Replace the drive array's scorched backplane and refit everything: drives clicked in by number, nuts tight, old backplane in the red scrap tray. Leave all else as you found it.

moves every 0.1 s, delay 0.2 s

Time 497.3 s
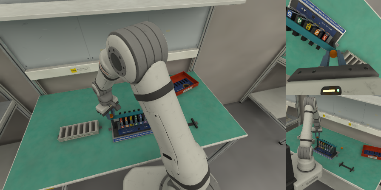C547 R454660357500600500442500418028e496532309

R501500500500496500500
R500500500500477500500
R500500500500456500500
R500500499500446500500
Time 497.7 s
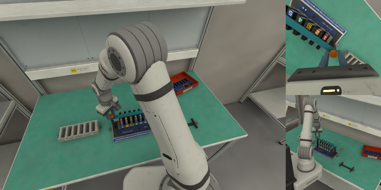C547 R454660357501600500448500415029e496533309

R500500499500445500500
R500500500500445500500
R500500500500444500500
R501500500499444500500
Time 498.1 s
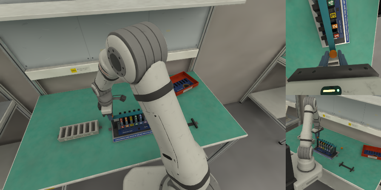C547 R454660357501600500524500403029e496533309

R500499500499444500500
R500499500500445500500
R500500500500445500500
R500500500500444500500
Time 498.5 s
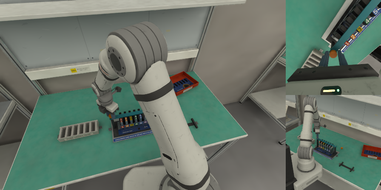C547 R454660357501600500588499453029e496533309

R500500500500444500500
R500500500500444500500
R500500500499445500500
R500500500499445499500
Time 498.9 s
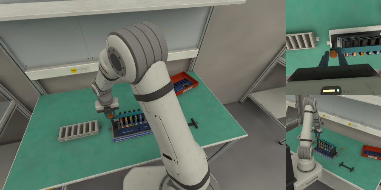C547 R454660357500600501594499534029e496532309

R500500500500444500500
R500499500500444500500
R501499500500445500500
R500500500500445500500
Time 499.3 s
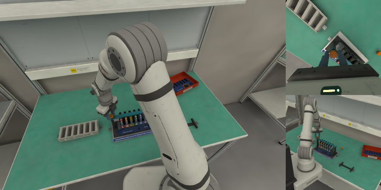C547 R454660357501600500537500593029e496533309

R500500500500444500500
R500500500500444500500
R500500500500444500500
R500500499500445500500
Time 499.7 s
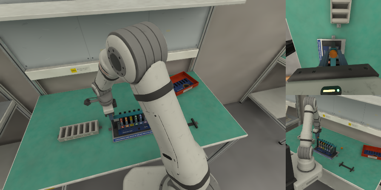C547 R454660357501600500456500590029e496533309

R500500499500445500500
R500499500500444500500
R500499500500444500500
R500500500500444500500
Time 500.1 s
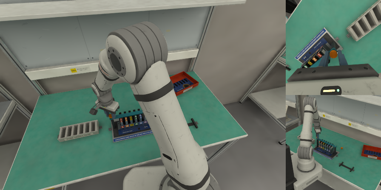C547 R454660357501600500404500528029e496532309

R500500500499448500471
R500500500500468500500
R500500500500489500500
R500500500
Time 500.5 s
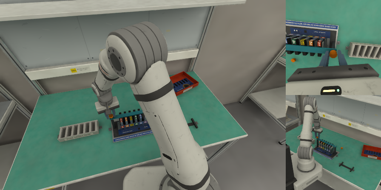C547 R454660357501600500412501453024e496533309

R500500500500504500500
R500500500500523500500
R500500500500544500500
R500500500500554500500
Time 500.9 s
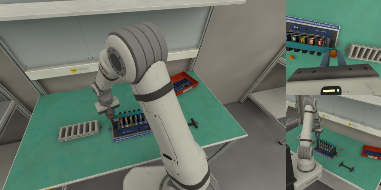C547 R454660357501600500411501455023e496532309

R500500500500556500500
R500500500500556500500
R500500500501555500500
R500500500501555500500
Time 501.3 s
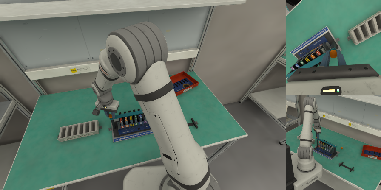C547 R454660357500600500406500533023e496533309

R500500500501556500500
R500500500501556499500
R501500500500555499500
R501500500501555499500
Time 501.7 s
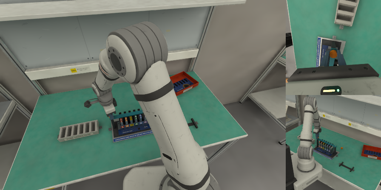C547 R454660357500600500461500592023e496533309

R501500500501556499500
R501500500500556499500
R501500500500555499500
R501500500500555499500
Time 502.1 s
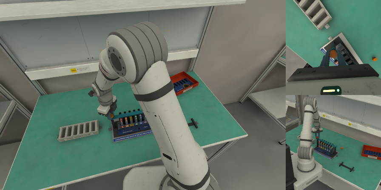C547 R454660357500600500542500591023e496532309

R501500500500556499500
R500500500500556499500
R500501500500556499500
R500501500500556499500
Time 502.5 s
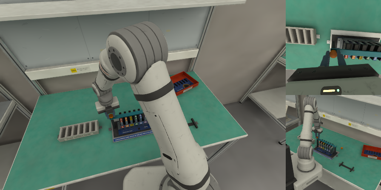C547 R454660357500600500596500530023e497532309

R500501500500555499500
R500501500500555499500
R500501500500556499500
R500501500500556499500
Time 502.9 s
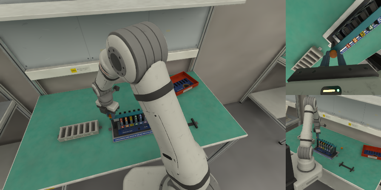C547 R454660357500600500586500449023e496533309

R500501500500556499500
R500501500500555500500
R500501500500555500500
R500501500500556500500
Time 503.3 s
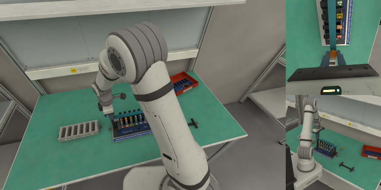C547 R454660357500600500520500402023e496533309

R500501500500552500500
R500501500500532500500
R500501500500512500500
hold
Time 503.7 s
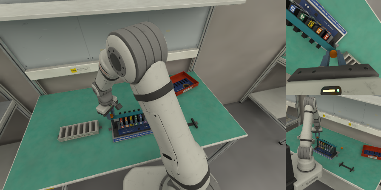C547 R454660357501600500446501416023e496533309

hold
R500501500500499500510
R500501500500499500506
hold
hold
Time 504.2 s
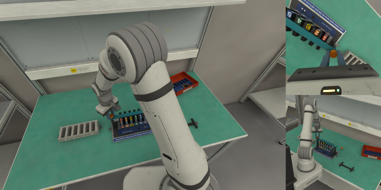C547 R454660357501600500442501418025e496533309

R500499500500496500500
R500499500500477500500
R500500500500456500500
R500500500500446500500
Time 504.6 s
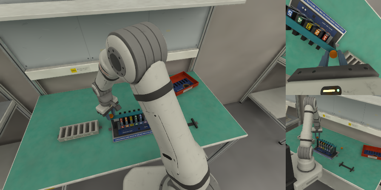C547 R454660357501600500448501415029e496533309

R500500500500444500500
R500499500500444500500
R500500500499445500500
R500500500499445500500
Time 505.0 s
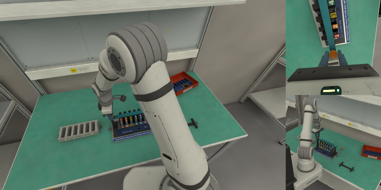C547 R454660357501600501525500403029e496533309

R500500500500444500500
R500499499500444500500
R500500499500444500500
R500500500500445500500
